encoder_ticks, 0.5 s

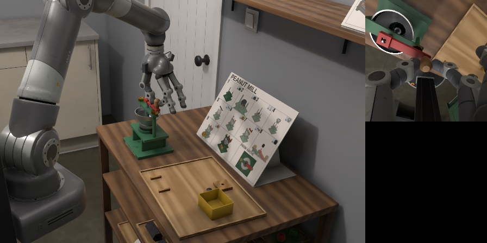R joints -25 28 -13 88 -18 76 74, 627 139 239, 1 -5 -100, 10 -99 5, 16, tips 0 -21 175, 30 94 176, 0 18 177, -30 94 177. Torso joints 759. Camera -350 -863 855, 67 60 -45, 68 -73 4
1765,2365,1897,3054,1844,2913,2894,16,0,-21,175,30,94,176,0,18,177,-30,94,177,759

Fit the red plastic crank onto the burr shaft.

1764,2365,1898,3060,1848,2904,2897,1,0,-3,167,30,94,176,0,-10,163,-30,94,177,759
